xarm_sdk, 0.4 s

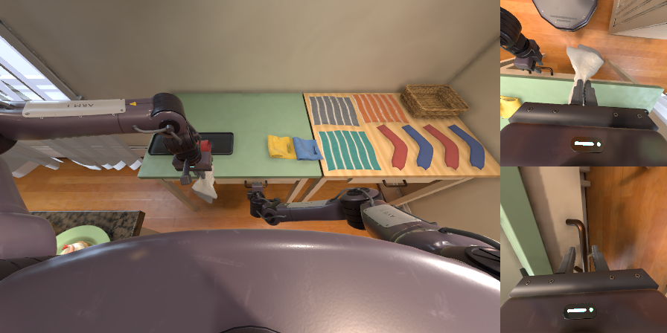R 457 -32 698, 71 0 -71, -71 -1 -71, 32. L 394 179 963, 0 0 -100, -1 100 0, 3. Base. Head 0 60. Camera 122 1 1508, 49 0 -87, 0 -100 0
right.set_servo_cartesian([457.3, -32.0, 698.0, -135.1, -0.3, -89.6])
right.set_gripper_position(245)
left.set_servo_cartesian([394.3, 179.1, 962.5, 179.9, 0.0, -179.7])
left.set_gripper_position(22)
base.move(0.0, 0.0, 0.0)
head.move(0.0, 60.2)

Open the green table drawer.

right.set_servo_cartesian([463.1, -32.0, 691.7, -135.2, -0.3, -89.5])
left.set_servo_cartesian([394.2, 179.1, 962.6, 179.9, 0.0, -179.7])
left.set_gripper_position(36)
base.move(0.2, 0.0, 0.0)
head.move(0.0, 60.1)
